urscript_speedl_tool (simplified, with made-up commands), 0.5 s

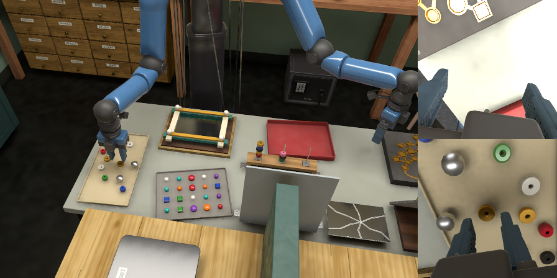R -326 1026 867, 0 100 0, -99 0 16, 34. L 628 941 911, 0 100 0, -71 0 -71, 94. Base. Camera 1078, 0 73 68, 100 0 0

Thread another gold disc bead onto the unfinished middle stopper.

right: speedl(in_tool([0.001, -0.003, 0.037, 0.00, 0.00, 0.00]), a=5)
right: rq_move(163)
left: speedl(in_tool([0.000, 0.000, 0.000, 0.00, 0.00, 0.00]), a=5)
left: rq_move(0)
set_base([0.000, 0.000, 0.000])
